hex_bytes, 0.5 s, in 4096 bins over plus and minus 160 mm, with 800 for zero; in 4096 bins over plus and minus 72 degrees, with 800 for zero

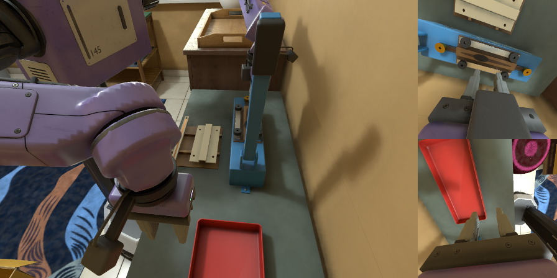R -80 340 159, 0 100 0, -99 0 13, 40. L 125 366 563, 0 100 1, 2 -1 100, 34. Base. Camera 524, -3 67 74, 100 4 0

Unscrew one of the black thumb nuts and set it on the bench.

8008008008008008009337FE7F683580180384AA32800800800
